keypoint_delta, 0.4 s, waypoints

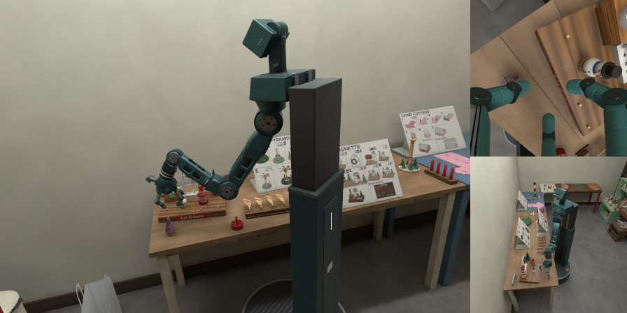R -363 639 1148, -5 95 31, 78 -16 61, 55, tips 0 -36 152, 31 18 152, -31 18 152. Base. Camera 783, -4 36 93, 100 10 0

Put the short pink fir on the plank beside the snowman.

R487525451501502465503511479t500500500i500500500m500500500 B500500500
